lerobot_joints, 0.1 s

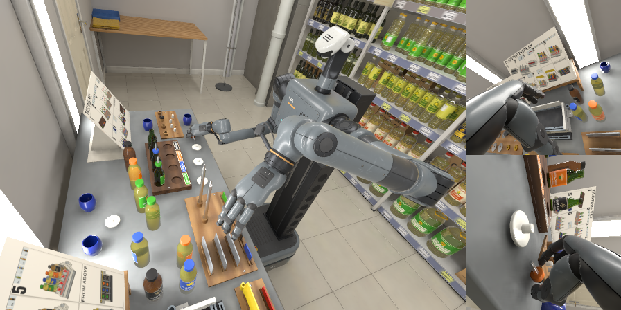R joints -21 13 -10 113 -43 -52 12, 457 -394 24, 12 -70 -70, 99 3 14, 22, tips 17 20 123, 26 73 125, 6 44 75, -13 40 66. L joints 66 99 -45 99 -99 79 -136, 558 377 378, 0 0 -100, -91 -42 0, 96, tips 17 13 122, 29 -106 123, 6 -107 125, -18 -107 121. Torso joints 686. Base. Camera 769 637 815, -39 -66 -64, -91 37 17
{"right_j1.pos": -21.3, "right_j2.pos": 12.9, "right_j3.pos": -10.0, "right_j4.pos": 113.0, "right_j5.pos": -43.3, "right_j6.pos": -52.4, "right_j7.pos": 12.3, "right_grip.pos": 23, "right_thumb_x.pos": 17.0, "right_thumb_y.pos": 19.6, "right_thumb_z.pos": 123.5, "right_index_x.pos": 25.9, "right_index_y.pos": 72.8, "right_index_z.pos": 124.7, "right_middle_x.pos": 5.6, "right_middle_y.pos": 44.1, "right_middle_z.pos": 75.0, "right_ring_x.pos": -13.1, "right_ring_y.pos": 40.1, "right_ring_z.pos": 66.2, "left_j1.pos": 65.8, "left_j2.pos": 99.1, "left_j3.pos": -45.5, "left_j4.pos": 98.6, "left_j5.pos": -99.0, "left_j6.pos": 78.7, "left_j7.pos": -135.5, "left_grip.pos": 100, "left_thumb_x.pos": 16.9, "left_thumb_y.pos": 12.7, "left_thumb_z.pos": 122.0, "left_index_x.pos": 29.1, "left_index_y.pos": -106.0, "left_index_z.pos": 123.5, "left_middle_x.pos": 5.6, "left_middle_y.pos": -106.9, "left_middle_z.pos": 124.6, "left_ring_x.pos": -18.0, "left_ring_y.pos": -107.0, "left_ring_z.pos": 121.0, "t1.pos": 686.3, "forward.pos": 0.0, "left.pos": 0.0, "turn_left.pos": 0.0}

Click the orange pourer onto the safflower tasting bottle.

{"right_j1.pos": -21.3, "right_j2.pos": 12.9, "right_j3.pos": -10.0, "right_j4.pos": 113.0, "right_j5.pos": -43.3, "right_j6.pos": -52.3, "right_j7.pos": 12.3, "right_grip.pos": 17, "right_thumb_x.pos": 17.0, "right_thumb_y.pos": 24.5, "right_thumb_z.pos": 123.5, "right_index_x.pos": 25.9, "right_index_y.pos": 68.9, "right_index_z.pos": 124.7, "right_middle_x.pos": 5.6, "right_middle_y.pos": 44.2, "right_middle_z.pos": 75.0, "right_ring_x.pos": -13.2, "right_ring_y.pos": 40.3, "right_ring_z.pos": 66.8, "left_j1.pos": 65.8, "left_j2.pos": 99.1, "left_j3.pos": -45.5, "left_j4.pos": 98.5, "left_j5.pos": -99.0, "left_j6.pos": 78.8, "left_j7.pos": -135.5, "left_grip.pos": 100, "left_thumb_x.pos": 16.8, "left_thumb_y.pos": 12.6, "left_thumb_z.pos": 122.0, "left_index_x.pos": 29.1, "left_index_y.pos": -106.0, "left_index_z.pos": 123.5, "left_middle_x.pos": 5.6, "left_middle_y.pos": -106.9, "left_middle_z.pos": 124.6, "left_ring_x.pos": -18.0, "left_ring_y.pos": -107.0, "left_ring_z.pos": 121.0, "t1.pos": 686.3, "forward.pos": -0.1, "left.pos": 0.0, "turn_left.pos": 0.0}
